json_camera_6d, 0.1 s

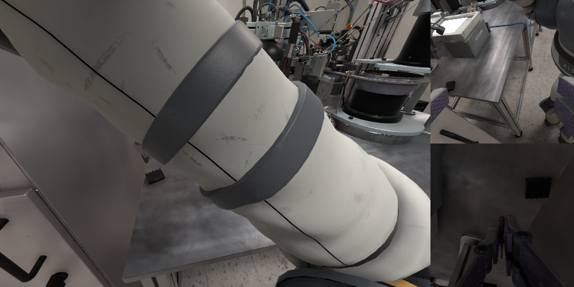R -137 -39 503, -11 65 75, -88 29 -38, 5. L -259 86 36, 68 16 71, 46 66 -59, 120. Camera 391, 0 -85 -52
{"right": {"position": [-0.137, -0.039, 0.503], "rotation": [0.463, 0.703, -0.540, -0.879, 0.287, -0.380], "gripper": 0.005}, "left": {"position": [-0.259, 0.086, 0.036], "rotation": [0.567, -0.733, -0.375, 0.461, 0.660, -0.593], "gripper": 0.120}}

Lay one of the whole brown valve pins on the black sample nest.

{"right": {"position": [-0.178, 0.004, 0.502], "rotation": [0.529, 0.549, -0.647, -0.846, 0.290, -0.447], "gripper": 0.000}, "left": {"position": [-0.259, 0.086, 0.036], "rotation": [0.567, -0.733, -0.376, 0.461, 0.660, -0.593], "gripper": 0.120}}
